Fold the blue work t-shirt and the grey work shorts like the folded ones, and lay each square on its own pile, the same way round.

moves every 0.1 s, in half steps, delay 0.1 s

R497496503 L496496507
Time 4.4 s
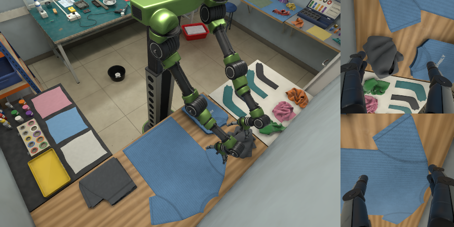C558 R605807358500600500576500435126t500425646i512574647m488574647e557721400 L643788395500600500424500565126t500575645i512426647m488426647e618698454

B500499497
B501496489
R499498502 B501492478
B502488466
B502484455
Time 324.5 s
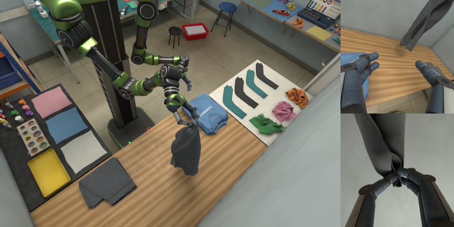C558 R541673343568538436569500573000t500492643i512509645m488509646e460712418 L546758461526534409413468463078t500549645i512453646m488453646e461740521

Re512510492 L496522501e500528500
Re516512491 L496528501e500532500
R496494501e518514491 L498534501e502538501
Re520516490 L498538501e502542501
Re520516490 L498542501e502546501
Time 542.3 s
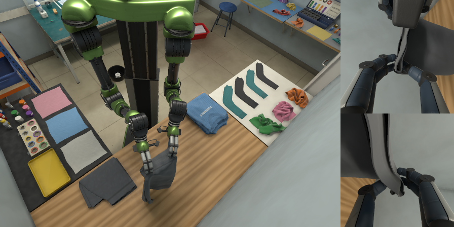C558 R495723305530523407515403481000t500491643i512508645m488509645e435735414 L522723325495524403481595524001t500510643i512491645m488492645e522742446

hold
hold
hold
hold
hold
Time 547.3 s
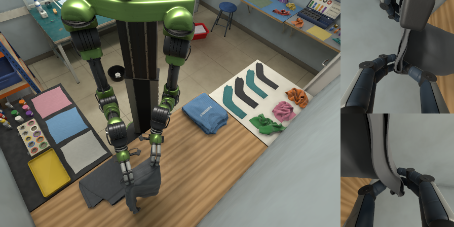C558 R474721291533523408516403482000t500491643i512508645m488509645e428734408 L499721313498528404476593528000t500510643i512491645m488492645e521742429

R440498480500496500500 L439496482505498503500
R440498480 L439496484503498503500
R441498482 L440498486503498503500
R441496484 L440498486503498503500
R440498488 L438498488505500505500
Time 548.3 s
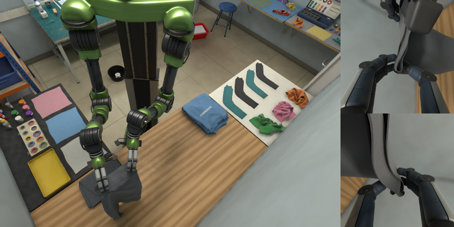C558 R448722284535525410517404480000t500491643i512508645m488509645e419734405 L473722306498535406470589534001t500510643i512491645m488492645e511739415

R451512531505500505500 L450510529507502509500
R455516538506500507500 L455516538509500510500
R460520541509500508500 L458522543509500510500
R460524543509500508500 L460526543509500508500
R462526542509500508500 L462528542509500508500
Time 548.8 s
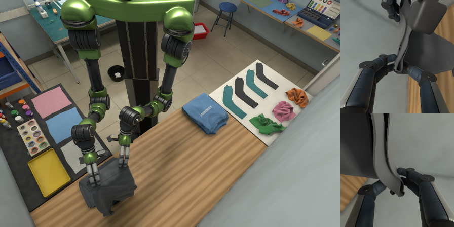C558 R437725291534530411521405476000t500491643i512508645m488509644e416736409 L462725313496540408465585539001t500509643i512491645m488492645e508739416

R462526542506500507500 L462526542511500509500
R463526544506500507500 L461524545512502511500
R461524545505500505500 L463522544512502513500
R461522546505500505500 L463522546514502513500
R461520546505500505500 L463520546514500513500
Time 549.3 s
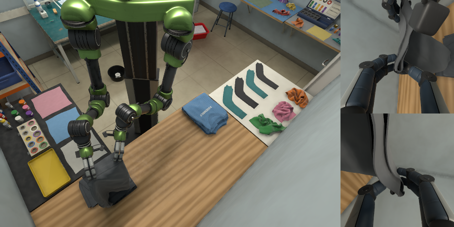C558 R429732300533536413526408471000t500491643i512508645m488509644e413739417 L454731322492547412459579546001t500509643i512491645m488492645e509739420

R463520546 L461520546514500513500
R461520545504500505500 L461520545515500515500
R461522545504500505500 L463520544516500514500
R461520545504500505500 L463520544517500516500
R463522546505500503500 L463522546520500517500
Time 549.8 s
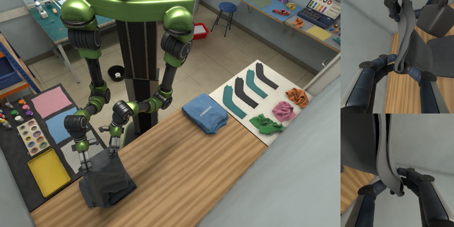C558 R420736309531540414529410468000t500491643i512508645m488509644e412741426 L445736331488555418452569554001t500509643i512491645m488492645e508740422

R463520546505502503500 L463522546521500521500
R463520546505502503500 L465522543523500523500
R463522546504500505500 L465520543523502523500
R463522546504500505500 L465520543525502522500
R463524544504500505500 L465522543525502522500
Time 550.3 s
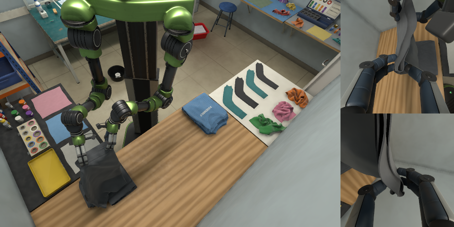C558 R412741319530544415531411465000t500491643i512508645m488509644e411742434 L437741341479565427443552564000t500509643i512491645m488492645e509740424

R463522544504500505500 L465522543523500521500
R466522541505500505500 L466522541520500519500
R467520538 L469522538518500518500
R471520535505500503500 L473520535517500516500
R476518532504500505500 L476518532515500515500
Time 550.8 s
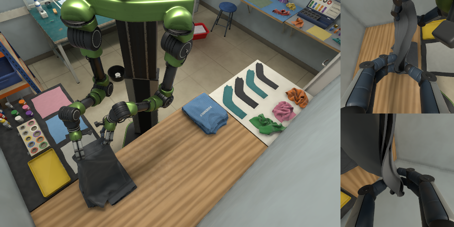C558 R404747327529547417533414462000t500491643i512508645m488509644e412743442 L429746349469573439437533570000t500509643i512492645m488492644e510741426

R479516529 L479516527512500513500i500514494
R482512524503502503500 L482514524512500511500
R483512521503502503500 L485512521509502510500
R487510518 L488510518509502508500
R492508515 L492508515506500507500
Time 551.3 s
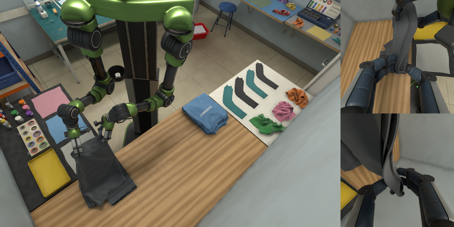C558 R399750333527550418535415460000t500491643i512508645m488509644e414743446 L425750355463575445435521573000t500509643i512492645m488492644e512741428

R495504510501500502500 L495504512
R496502507 L498502509503500503500
L499500504
hold
hold
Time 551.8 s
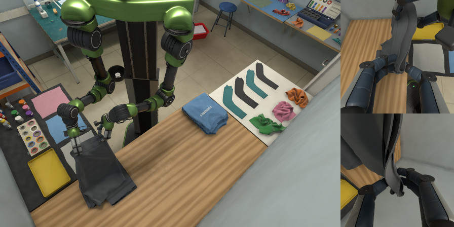C558 R398752334527551418536416460000t500491643i512508645m488509644e414742448 L423751356461576448434517574000t500509643i512492645m488492644e512741428

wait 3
R503496503 L503498503
R505496505 L505498505
hold
R505498503
hold
hold
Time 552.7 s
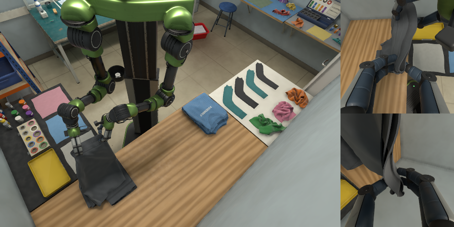C558 R399751334527551418536416460000t500491643i512508645m488509644e414742448 L424751356461576448435517574000t500509643i512492645m488492644e513741428

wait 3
L502500501
R501508504e499510496 L502508501e500510500
R501522504e499524496 L502522501e500524500
R503540503e499540498 L503540503e500540500
R502554501e500550500 L501554504e502550501
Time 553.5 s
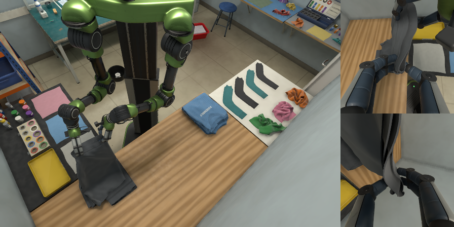C558 R399754334527551418536416459000t500491643i512508645m488509644e414744448 L424754356461576448435517574000t500509643i512492645m488492644e513743428

R502562501e501554502 L501564504e503554503
R501560502e500554500 L501560504e502554501
R501554504e500554500 L502554501e500554500
R501552504500500500500e499554498 L502552501e500554500
R503550503e499554498 L502550501e499554498
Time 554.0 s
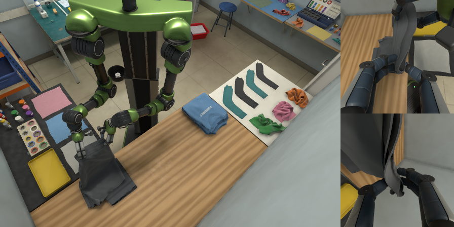C558 R399767334527551418536416459000t500491643i512507645m488509644e414755449 L424766356461576448435517574000t500509643i512492645m488492644e513754429

R502550501e499554496 L501550502e500554500
R502550501e499554498 L501552502e500554500
R501552502e499554498 L501552504e500554500
R501550502e499554498 L503550503e500554500
R501540502e498554494 L503540503e497552497
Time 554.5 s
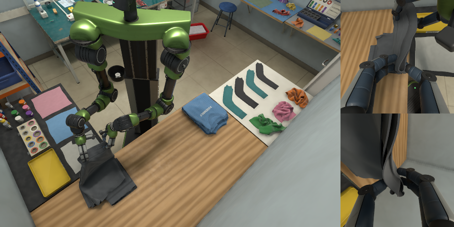C558 R399778334527551418536416459000t500491643i512507645m488509644e414766449 L424778356461576448435517574000t500509643i512492645m488492644e513766429

R502524501e498540492 L502524501e496538495
L501510502
hold
hold
R501500504
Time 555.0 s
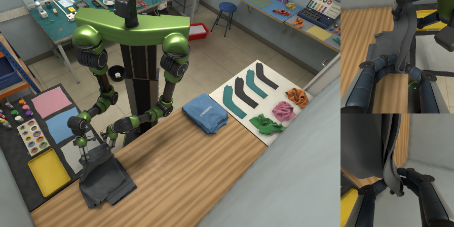C558 R399782334527551418536416459000t500491643i512507645m488509644e414774448 L424782356461576448434517574000t500509643i512492645m488492644e512773428

hold
hold
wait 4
R502498501 L504500501
R504500499 L506502498
R507504496501500502500 L509504495
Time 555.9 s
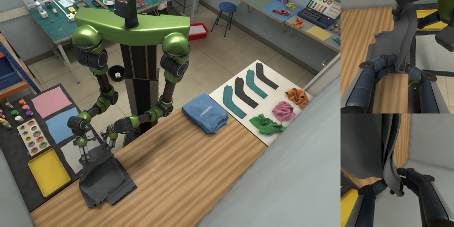C558 R399783334527551418536416459000t500491643i512507645m488509644e414774448 L424782356461576448435517574000t500509643i512492645m488492644e513773428

R512506490503500503500 L510506493501500502500
R515510487 L515510487
R518512484505500505500 L518514484503500503500
R521518479505500505500 L523520479
R526520476506500507500 L526524476503500503500
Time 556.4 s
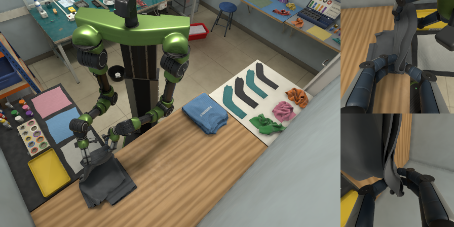C558 R401785331526554420538418457000t500491643i512507645m488509644e413774446 L426785353460576448434516574000t500509643i512492645m488492644e513773429

R530524473506500507500 L530526473503500503500
R533528470506500507500 L533530470504500505500
R532530468509500508500 L534532467505500505500
R532532468509498508500 L534534467505500505500
R534532467509500508500 L534534467505498505500
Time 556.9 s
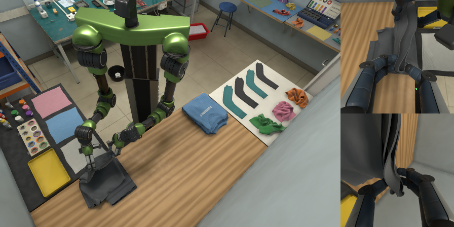C558 R407791325523559423542422453000t500491643i512507645m488509644e412774441 L432791347458576451434511574000t500509643i512492645m488492644e515773428

R534534467509500508500 L534534467505498505500
R534534467509500508500 L534534467505500505500
R532534468509500508500 L534536467505500505500
R532534468509500508500 L532536468505500505500
R532536468509500510500 L532538468506500507500
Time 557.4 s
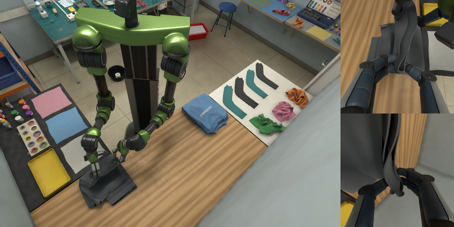C558 R414799317520565427546428448000t500491643i512507645m488509644e412773433 L439799339455577454433506574000t500509643i512492645m488492644e516773426

R532536468509500510500 L532538468
R531536470511500509500 L531538470506500507500
R531536470513498511500 L531538470506500507500
R531536470515498515500 L531538470509500508500
R530538468518498518500 L531540470509500508500
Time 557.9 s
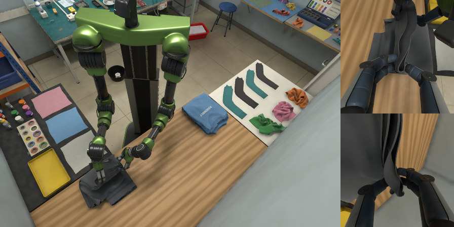C558 R420807310515572433551436443000t500491643i512507645m488509644e414772424 L446807332451576458434499575000t500509643i512492645m488492644e516772423

R530540468518498520500 L531540470509500508500
R530540468518496520500 L531542470509498510500
R529540471518496520500 L529542471511498509500
R528540473521496521500 L528544473511500509500
R526542476521496523500 L524544476511500509500
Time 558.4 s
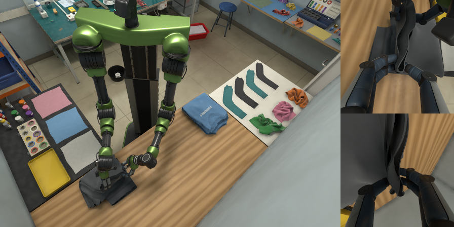C558 R426817303505582443561452437000t500491643i512507645m488508644e418768410 L452817325447576463433489574000t500509643i512492645m488492644e517771417

R523540479521496523500 L523542479511500509500
R520538482521494523500 L520540482511500509500
R516534485520494519500 L516534485509500508500
R515530487518494518500 L513530488509500508500
R512524490515496515500 L510524493506500507500
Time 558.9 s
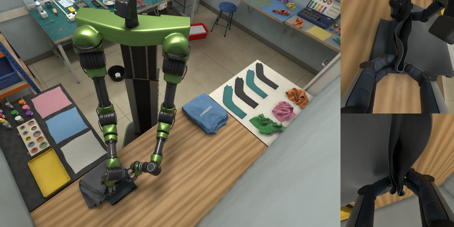C558 R431826299493590457569473433000t500491643i512507645m488508644e425760396 L456825321441575469435479573000t500509643i512492645m488493644e517769409

R507518494510498512500 L509520493505500505500
R505512496506498507500 L506514498
R504506499504498505500 L503508497502500501500
hold
hold
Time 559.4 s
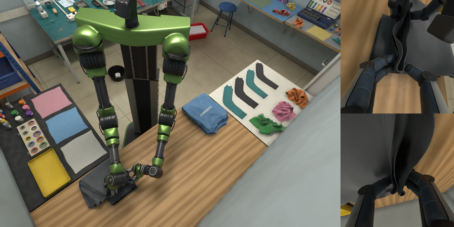C558 R432829297488592463572482433000t500491643i512507645m488508644e428754388 L457829319439574472436474572000t500509643i512492645m488493644e517767404

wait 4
R496500501 L499498502
hold
hold
L499500502
hold
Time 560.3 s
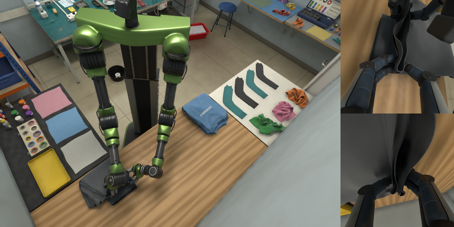C558 R432830297487592463572483433000t500491643i512507645m488508644e428754387 L457829319439574472436474572000t500509643i512492645m488493644e517767404

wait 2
Rt500515493i500488495m500488495 Lt500484492i500512495m500512495
Rt500513494i500490496m500490496 Lt500486494i500510496m500510496
R501498502499500498500t500509497i500494498m500493498 L500498500t500491496i500506498m500506498
R502498501t500498500i500503500m500502500 L502498499498500499500t500501500i500498500m500497500
R504498499498500499500t500491502i500508501m500508501 L504498499t500508502i500492502m500491502
R504496499498500499500t500491502i500508501m500508501 L503498497495500497500t500509502i500492501
R503496497497500497500t500488502i500510501m500510501 L505500496495500497500t500512502i500489501m500490501
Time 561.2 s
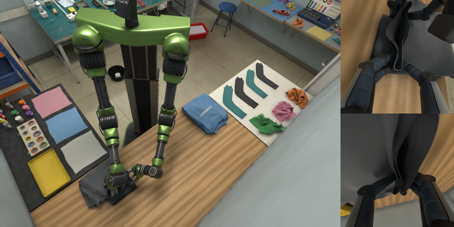C558 R432829297488592462572482433006t500488643i512512646m488512645e428754387 L457830319439574471435475572006t500512644i512489646m488489645e517767404

R504496499497500497500t500493501i500506500m500506501 L505500496495500495500t500506501i500495500m500495500
R505496496495500495500t500494500i500506500m500506500 L505500496495500495500t500505500i500494500m500494500
R507496496t500496500i500505500m500504500 L505498496495500495500t500503500m500495500
R507494496495500495500t500496500i500505500m500505500 L507498494495500495500t500505500i500495500m500494500
R509494493495500495500t500496500i500504500m500505500 L509498493494500493500
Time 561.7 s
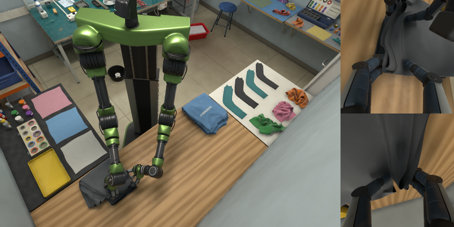C558 R433829296490591460572478434029t500476645i512522646m488522646e428754388 L458830317441575469435480573027t500523645i512478647m488478646e517767404

R509494493495500495500t500496500i500504500m500505500 L510498491494500493500t500505500i500495500m500495500
R510494491495500495500t500496500i500504500m500504500 L510498491494500493500
R510494491495500495500t500496500i500505500m500504500 L510498491494500493500t500505500i500495500m500495500
R512494490495500495500t500496500i500504500m500504500 L511498488494500493500
R512494490495500495500t500495500i500505500m500505500 L513498488494500493500t500505500i500495500m500495500
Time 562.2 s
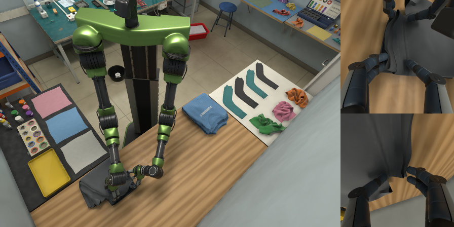C558 R435828294493590457571474434042t500470645i512529647m488529646e428754388 L460830315445576465434486574041t500530646i512472647m488471646e517767404

R512494490495500495500 L513498488492500494500
R512494490495500495500t500495500i500505500m500505500 L513498488t500505500i500494500m500495500
R514494490495500495500i500504500m500504500 L513498488495500495500i500496500
R514494490496500495500t500495500i500505500m500506500 L513496488495500495500t500506500i500494500m500494500
R511494488496500495500i500504500m500504500 L513496488494500493500t500504500i500497500m500496500
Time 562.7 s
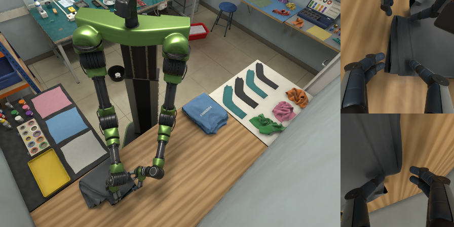C558 R438827291496588453570469436054t500463645i512535647m488535646e429754387 L463830312448576462434492574053t500536646i512465647m488465646e517766403

R511494488497500497500t500495500i500506500m500505500 L513496488494500493500t500506500i500494500m500494500
R511494488495500497500i500504500 L511496487495500495500t500504500i500496500m500496500
R510494491495500497500t500496500i500504500m500504500 L509498489495500495500t500504500i500496500m500496500
R509496493497500497500 L508498491t500502500
R505496496497500497500 L507498496497500497500
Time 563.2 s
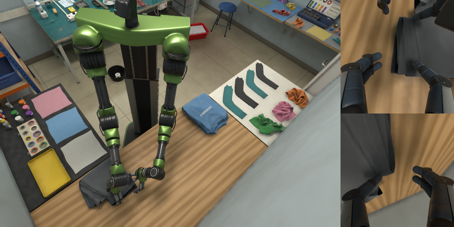C558 R441826288498587451569465436067t500458645i512542647m488541646e430752385 L466829309450576459434497575067t500543646i512459647m488459646e517766402

R504496499 L505496496
R502498499 L504498499498500499500
L502498499
hold
hold
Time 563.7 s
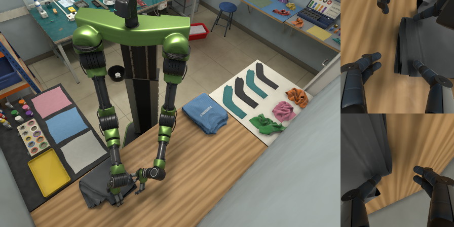C558 R442826287500586450568463437069t500456645i512543647m488543646e430752385 L467829308452577458434500575069t500544646i512458647m488457646e518766402

hold
R501494502498500499500 L499496502i500499500m500499500
R499492502t500498500i500502500m500502500 L499492502t500502500i500498500m500498500
R499486502497500497500 L499486504
R497480503496500495500t500496500i500504500m500504500 L501480504t500504500i500496500m500496500
R497472503494502493500 L501472504
